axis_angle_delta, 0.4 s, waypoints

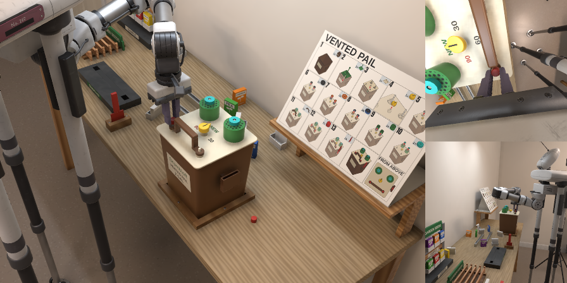R 307 -333 278, -3 -5 -100, -91 41 1, 17. Base. Camera -576 -954 1117, 66 37 -65, 50 -87 1

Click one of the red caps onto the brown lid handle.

position: 0.0 0.0 -0.8; gripper: 0.0
base: 0.0 0.0 0.0
